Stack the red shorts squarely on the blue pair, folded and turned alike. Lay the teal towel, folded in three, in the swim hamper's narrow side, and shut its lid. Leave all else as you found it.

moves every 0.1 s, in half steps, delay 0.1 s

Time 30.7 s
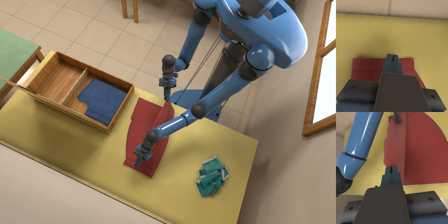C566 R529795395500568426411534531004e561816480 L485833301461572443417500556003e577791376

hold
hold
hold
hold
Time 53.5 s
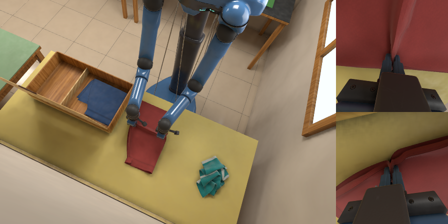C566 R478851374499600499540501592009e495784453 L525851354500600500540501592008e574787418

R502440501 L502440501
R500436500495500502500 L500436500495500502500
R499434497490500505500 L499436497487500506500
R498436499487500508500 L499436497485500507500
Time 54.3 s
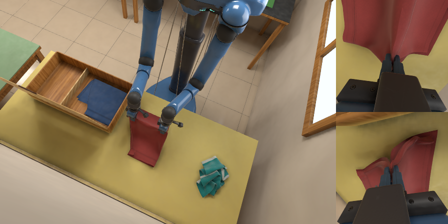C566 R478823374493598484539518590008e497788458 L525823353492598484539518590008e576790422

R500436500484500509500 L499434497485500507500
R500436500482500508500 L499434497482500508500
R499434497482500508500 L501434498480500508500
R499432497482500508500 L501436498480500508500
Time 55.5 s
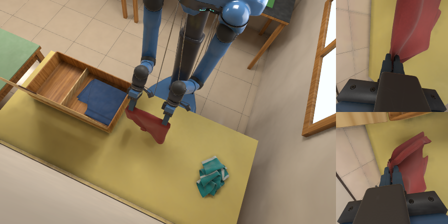C566 R478781372475580445532560573008e500790462 L525781352475580446532560574007e576791426

R500494500 L500496500497500501500
L500500500
hold
hold
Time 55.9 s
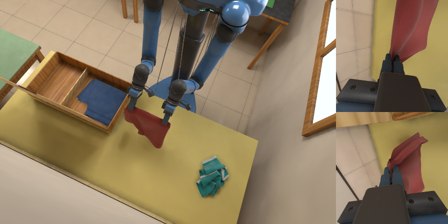C566 R477780372474579444531562572008e500790461 L524780351474579444531562572007e576791426

R499492502e500494500 L502492501e500494500
R499478502e500480500 L502478501e500480500
R500464500e500466500 L500464500e500466500
R501452503e499458497 L501452503e497458497
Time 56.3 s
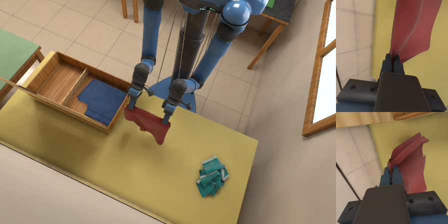C566 R477777372474579444531562573008e500788461 L524777351474579444531561572007e576789426

R501448503e500456494 L501446503e496456494
R499454502e499458497 L499454502e497458497
R500458500e500460500 L500460500e500460500
R500460500e500460500 L502460501e500460500
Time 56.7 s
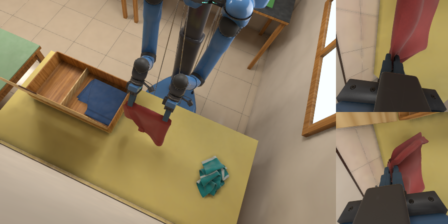C566 R477766372474579444531562573008e500778460 L524766351474579444531561572007e575780425

R500460500e500460500 L502460501e502462501
R501462503e501462503 L502462501e501462503
R501464503e501462504 L501464503e503462503
R499472502e501464509 L499472502e505464508
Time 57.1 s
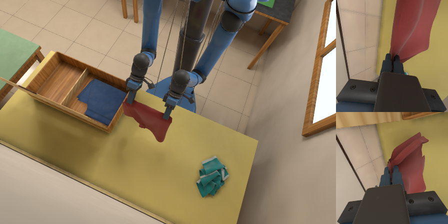C566 R478758372474579444531562573008e500770460 L525758351474579444531561572007e576771425

R499486502 L500486500
hold
hold
L500496500
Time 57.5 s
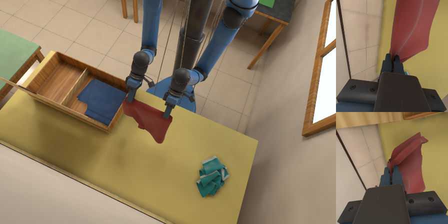C566 R477755372474579444531562573008e500765462 L525755352474579444531561572007e576766426

hold
hold
hold
hold
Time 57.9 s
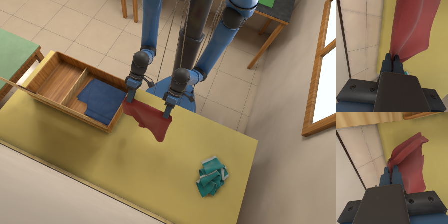C566 R477755372474579444531562573008e500765461 L524755351474579444531561573007e576766426

hold
R500498500
hold
hold
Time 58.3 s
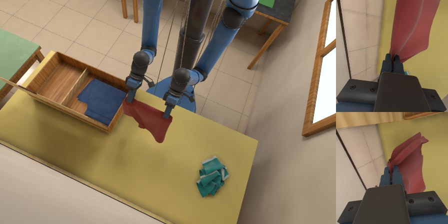C566 R477755372474579444531562573008e500765461 L524755351474579444531561572007e576766426

hold
hold
hold
hold
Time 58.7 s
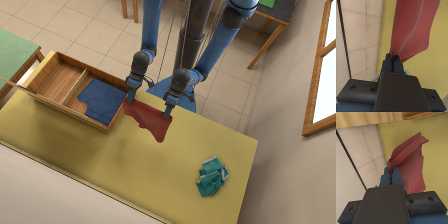C566 R477755372474579444531562573008e500765461 L524755351474579444531561572007e576766426

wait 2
B500498500
B500492500
B501483500
B501475500
B501468499
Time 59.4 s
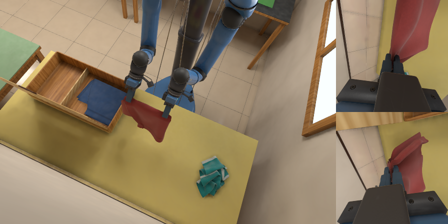C566 R475755373474579444531562573008e496765463 L522755352474579444531561573007e573766427

B501461499
B501455499
B501450500
B501447500
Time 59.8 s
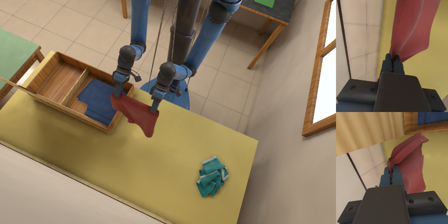C566 R458755381474579444531562572008e481765470 L505755360474579444531561572007e557766435

B502443499
B502441499
B502440499
B501441499
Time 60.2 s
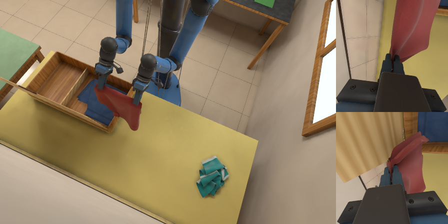C566 R436755391474579444531562572008e458765481 L483755371474579444531562572007e534766445

B501442499
B501445500
B502448500
B502452499
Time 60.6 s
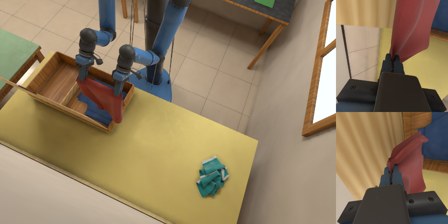C566 R411755403474579444531562572008e434765492 L458755382474579444532561572007e511766456

B501459499
B501465500
B501471500
B500479500
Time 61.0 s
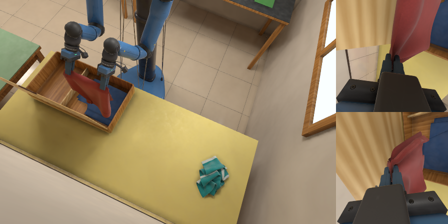C566 R393755411474579444532562572008e417765500 L440755390474579444532561572007e493766464

B500487500
hold
hold
hold
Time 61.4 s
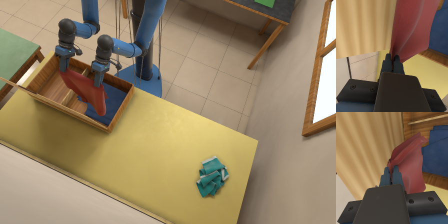C566 R387755414474579444532562572008e411765503 L434755393474579444532562572007e487766467

hold
hold
hold
hold
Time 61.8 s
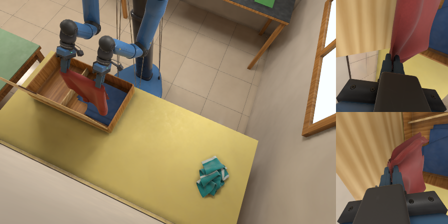C566 R389755413474579444531562572008e411765503 L436755392474579444532561572007e488766467

hold
hold
hold
hold
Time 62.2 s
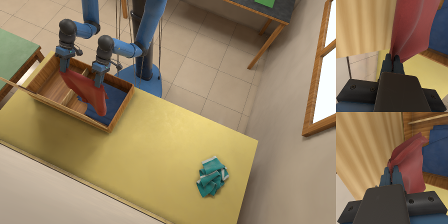C566 R388755414474579444531562572008e411765503 L435755393474579444532561572007e487766467

hold
hold
hold
hold
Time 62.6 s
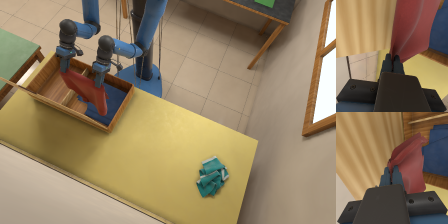C566 R388755413474579444531562572008e411765503 L435755392474579444532561572007e488766467

hold
hold
hold
hold
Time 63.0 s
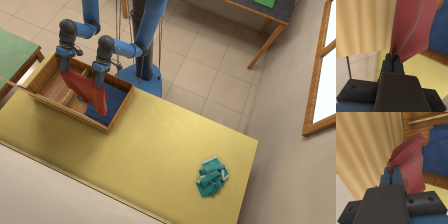C566 R388755413474579444531562572008e411765503 L435755393474579444532561572007e487766467

hold
hold
hold
hold
hold
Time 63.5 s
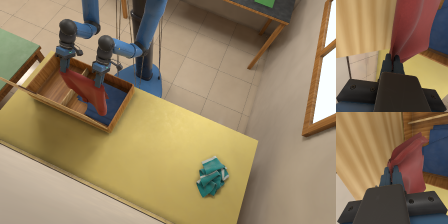C566 R388755414474579444531562572008e411765503 L435755393474579444532561572007e487766467

hold
hold
R498508499 L496508499
R494520498501500498500 L493518495501500498500
R489528494501502498500 L490528492
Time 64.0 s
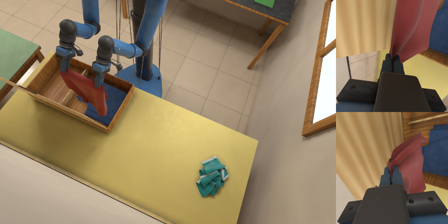C566 R388756413474579444531562572008e411765503 L435756392474579444532561572007e488767467

R487534489501502498500 L488534487501502498500
R487538489501502496500 L488536485501502496500
R490536488501502496500 L490536486
R491534484503500499500 L491534484503502499500
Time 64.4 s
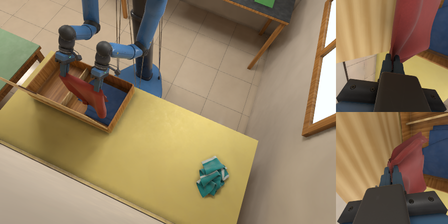C566 R385764411475580446534560573008e410766505 L432764390475580446534560573007e488767468

R490534481503500499500 L490534480503502497500
R489534477503500497500 L490532475503500497500
R488532474505500498500 L490532475504500499500
R489532477505500498500 L490532475504500499500
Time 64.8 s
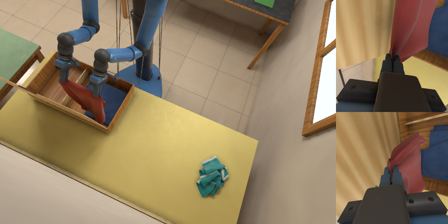C566 R383772407477582448535557574008e409766504 L430772385477582448536557574007e488766466

R492532480505500498500 L492534480505500498500
R495534490 L495534490503500497500
R499536497503500499500 L499536497503500497500
R501540503505500498500 L501538503505500498500
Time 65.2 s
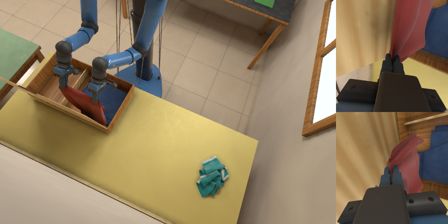C566 R381780402478585451536553576008e408764502 L428780380478585451536553576007e487765464

R502540507505500498500 L504540506
R503538510 L505540508503500499500
R504536512504500499500 L507538511505500498500
R508534518505500498500 L508534518505500498500
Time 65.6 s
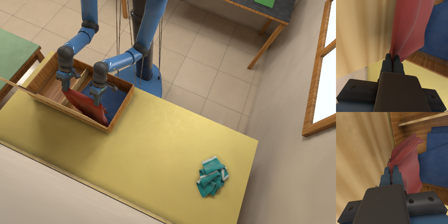C566 R381789403479586454537550578008e409765504 L428789381479586454537550578007e488766466

R512532526 L512532526
R512532530504500499500 L514530531503500499500
R514530533504500499500 L514528533505500498500
R514530533505500498500 L514530533505500498500
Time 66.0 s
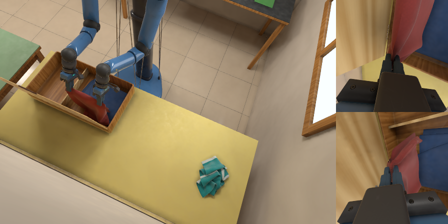C566 R384797408480588457537547580008e410768509 L430797386480588457538548580007e492769470

R513530528 L513532528503500497500
R513530528503500499500 L513532528503500497500
R511528528505500498500 L511528528504500499500
R509522522 L510520520
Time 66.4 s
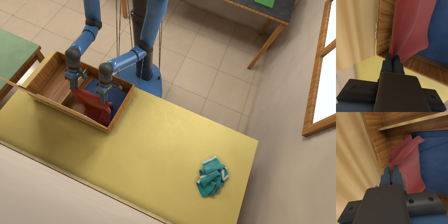C566 R387804415482590459538545581008e412770515 L433804393482590460538544581007e495771475

R507514515 L507514515503500499500
R504506508 L505506508
hold
L500500500
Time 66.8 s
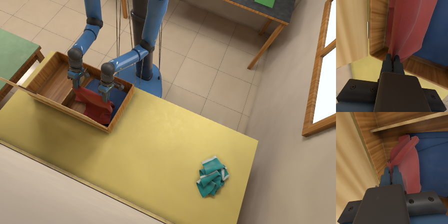C566 R388808418482590461538543582008e412771518 L435807396482590461539543582007e497772477

hold
hold
hold
hold
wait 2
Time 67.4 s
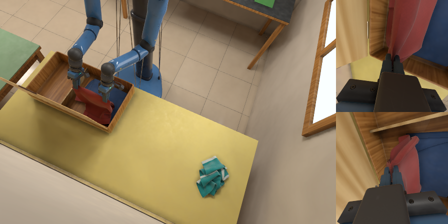C566 R388808418482590461538543582008e412771518 L435808396482591461539542582007e497772477

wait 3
R501488498 L501488498498500499500
R499478496497500501500 L500476494497500501500
R496468488 L498468489497500501500
R495464483497502503500 L495466483495500502500
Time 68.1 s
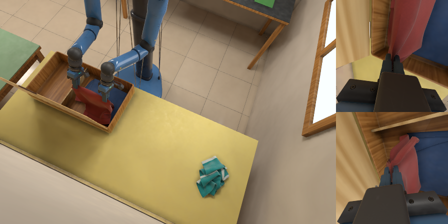C566 R388805417482590460538544582008e412771517 L435805396482590460538544581007e497772477

R492470480495502502500 L492470480495500502500
R492480480495500502500 L493480478496500501500
R488488474495500502500 L491488473495500502500
R486492467495500502500 L486492467495500502500
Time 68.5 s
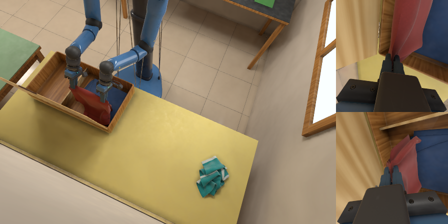C566 R387799413480588457538547580008e412770514 L433799391481588458538547580007e495771474

R483494464495500502500 L483494464495500502500
R483494460495500502500 L482494462495500502500
R482496462495500502500 L484496462495500502500
R484496467495500502500 L485498465493500502500
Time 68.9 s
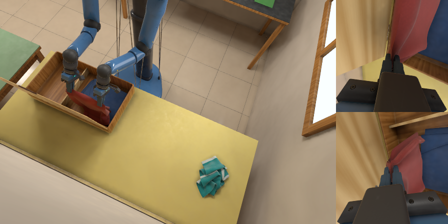C566 R383798405479586454537550578008e410767508 L430798383479587455537550578007e491768469

R489500477 L490502475
R492508487497500501500 L495506485497500501500
R496522492 L496522492
R499534496 L499534497
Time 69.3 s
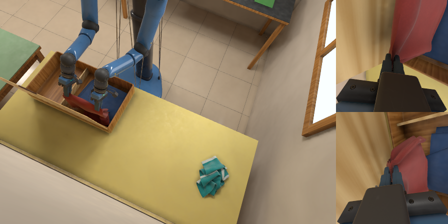C566 R380799399478585452536552577008e409766504 L427799377478585452536553577007e489767466

R501536503 L501536503
R503532510 L504532508
R504524512 L504524512
R504516512 L506514513
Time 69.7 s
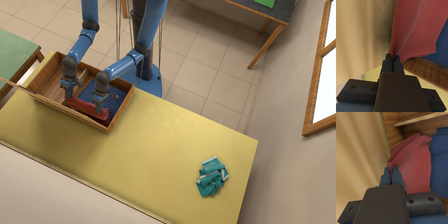C566 R380807399478585452536553577008e409766505 L427807377478585452536553577007e490767467

R504506508 L504506508
hold
hold
hold
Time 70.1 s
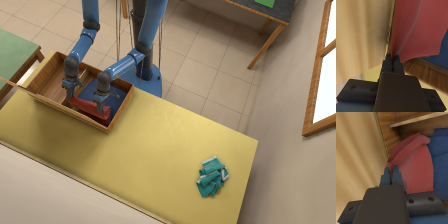C566 R381809401478585452536553577008e410767507 L428809379478585452536553577007e491768469

hold
R505502510 L507502511
R511504523501500498500 L511504523503500499500
R516506538503500497500 L517506536503500497500
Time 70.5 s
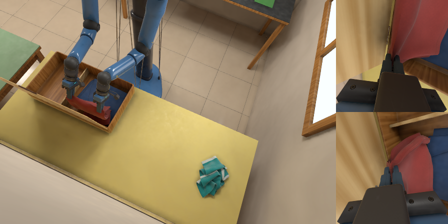C566 R381809401478585452536553577008e410767508 L428809380478585452536553577007e492769469

R518506543505500498500 L520506544503500497500
R520506545505500498500 L522506546505500498500
R520502545505500498500 L520504545505500498500
R520502545505500498500 L520502545505500498500
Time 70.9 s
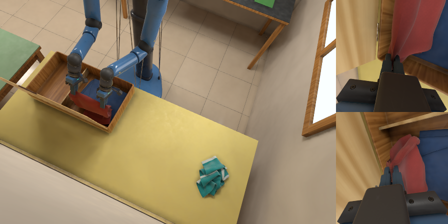C566 R385811410480587455537550578008e412770515 L432811389480587454537550578007e496771475

R520502545507500498500 L520502545505500498500
R520504545507500498500 L520504545507500498500
R520506545505500498500 L520506545508500496500
R520508545505500498500 L522508546506500496500
